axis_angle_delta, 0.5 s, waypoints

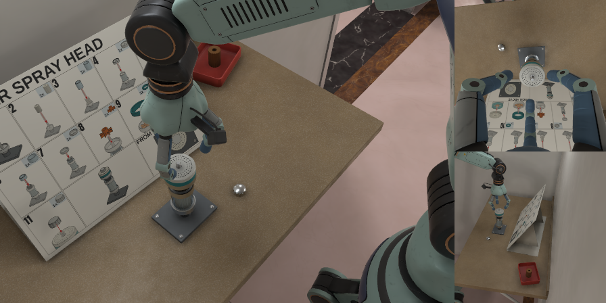R 393 104 193, 1 -2 -100, 73 68 0, 66, tips 0 -41 147, 35 20 146, -36 20 146. Base. Camera 105 475 790, 29 -54 -79, -88 -48 0

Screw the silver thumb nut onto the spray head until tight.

position: -4.7 -6.9 -2.5; rotation: 0.87 0.50 0.06 0.5; gripper: 4.3; thumb: 0.0 1.2 0.0; index: -1.0 -0.6 0.0; middle: 1.0 -0.6 0.0
base: 0.0 0.0 0.0
